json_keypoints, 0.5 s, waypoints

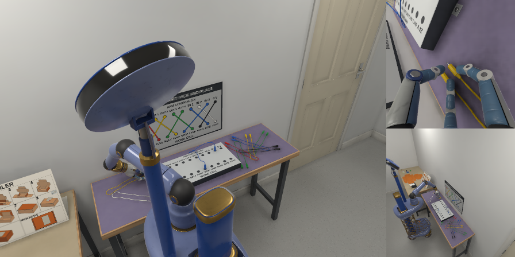R 574 -25 28, -9 -73 -68, 8 67 -73, 27, tips 0 -21 147, 18 11 146, -19 10 147. Base. Camera -584 340 1157, 69 -45 -57, -58 -81 -6
{"arm": {"points": [584.8, 62.9, 109.3, 572.7, -40.3, 44.8, 576.3, -8.9, 10.7], "thumb": [0.0, -21.3, 146.5], "index": [18.4, 10.5, 146.5], "middle": [-18.6, 10.5, 146.8]}, "base": [0.0, 0.0, 0.000]}

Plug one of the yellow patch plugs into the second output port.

{"arm": {"points": [584.0, 57.7, 97.4, 572.0, -45.7, 33.2, 575.7, -13.7, -1.6], "thumb": [0.0, -21.4, 146.5], "index": [18.5, 11.0, 146.5], "middle": [-19.4, 11.1, 146.7]}}
